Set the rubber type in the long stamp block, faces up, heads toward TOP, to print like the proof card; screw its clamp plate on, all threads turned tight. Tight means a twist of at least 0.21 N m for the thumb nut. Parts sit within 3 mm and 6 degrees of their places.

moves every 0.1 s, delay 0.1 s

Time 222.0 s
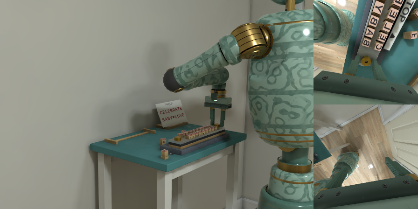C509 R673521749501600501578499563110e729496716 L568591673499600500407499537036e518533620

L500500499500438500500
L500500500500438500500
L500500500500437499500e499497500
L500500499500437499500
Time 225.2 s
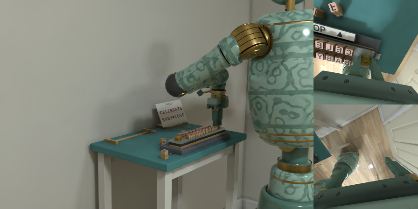C509 R673521749501600501578499563110e729496716 L568591673499600500566500575027e521539618

L500499499500520500500
L500499499500523500500
L500499499500537500500
L500499499500552500500e503506498
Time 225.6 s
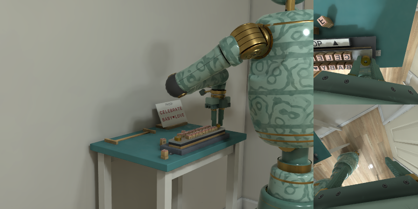C509 R673521749501600501578499563110e729496716 L568591673499600500589501547027e521539618

L500499499500560500500
L500499500500562500500
L500499500500562500500e504506497
L500499500500563500500
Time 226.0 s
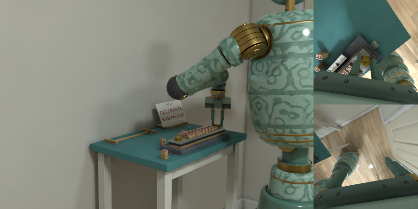C509 R673521749501600501578499563110e729496716 L568591673499600500593501464027e522542617

L500499499500563500500
L500499499500559500500
L500499500500537500500
L500499500500515500500
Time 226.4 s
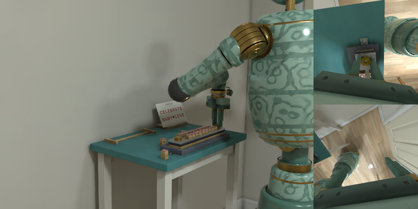C509 R673521749501600501578499563110e729496716 L568591673499600500535500406027e523543617

hold
hold
L499499500500475500510e499501499
L499499500501450500509
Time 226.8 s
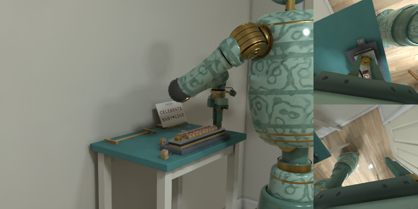C509 R673521749501600501578499563110e729496716 L568591673499600500533500405028e523544617

L499500499500439500500
L500500499500437500500
L500500499500437500500e498496501
L501499500500437500500
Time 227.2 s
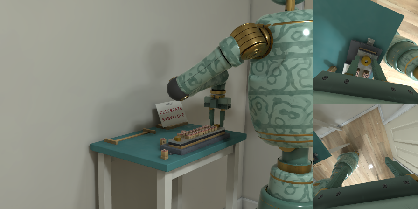C509 R673521749501600501578499563110e729496716 L568591673499600500593501464036e522541617

L500499500500438500500
L500500500500438500500
L500500499500438500500e498497501
L500499499500437500500
